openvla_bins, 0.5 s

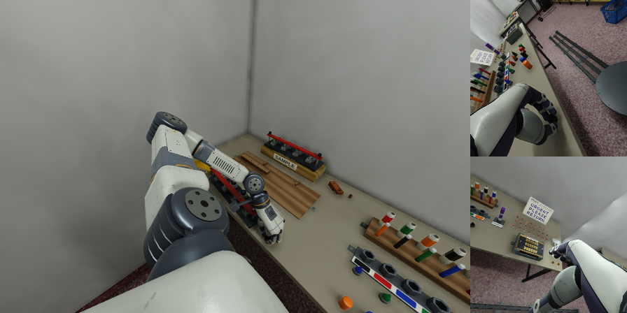R 459 396 -246, 0 81 59, 92 -23 32, 96, tips 15 -12 123, 21 106 124, 4 106 125, -13 107 122, -28 104 102. L 117 297 578, 0 81 59, -66 -44 61, 9, tips 15 -34 124, 24 -59 125, 6 -57 125, -10 -40 60, -21 -40 54. Base. Head 67 36. Camera 608, 0 -81 -59

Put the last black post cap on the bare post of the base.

128 128 128 128 128 128 255 128 128 128 128 128 128 128 128 128 128 128 128 128 128 128 128 50 132 129 119 121 0 128 125 128 128 129 128 128 129 127 128 127 127 128 127 125 128 128 128 128 128
